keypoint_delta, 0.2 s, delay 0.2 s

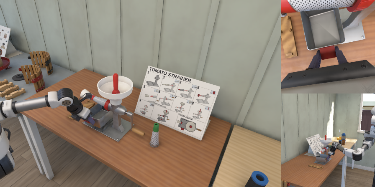R -247 739 803, 29 90 31, 84 -9 -53, 44. Base. Camera 814, 2 57 82, 100 -4 0

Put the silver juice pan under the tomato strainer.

R498506501509499495492501505 B500500500
